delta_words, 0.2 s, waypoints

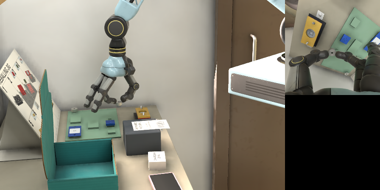R -105 563 1641, -3 100 -1, -85 -3 -53, 18, tips 0 -23 157, 30 110 168, 0 18 160, -30 111 167. Camera 642, -1 31 95, 100 3 0

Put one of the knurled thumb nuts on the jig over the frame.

R right 43 near 18 ccw 12 close 4t500501499i500500500m500498498r500501500
